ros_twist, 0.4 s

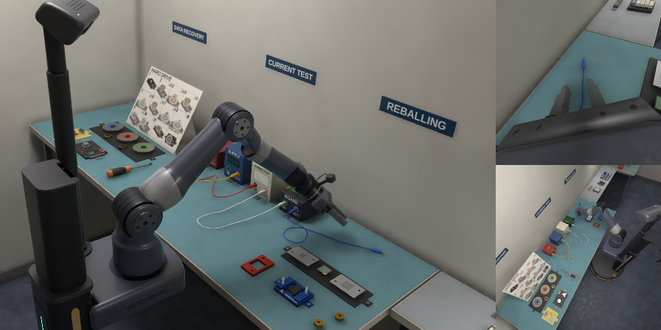R 700 -217 90, 45 -66 -60, -74 -65 16, 34. Base. Camera -516 -1078 1018, 59 66 -46, 76 -64 6

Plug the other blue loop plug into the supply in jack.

twist: {linear: {x: 0.069, y: -0.153, z: -0.022}, angular: {x: 0.29, y: -0.23, z: -0.45}}
gripper: {position: 0.034}
cmd_vel: {linear: {x: 0.000, y: 0.000}, angular: {z: 0.000}}
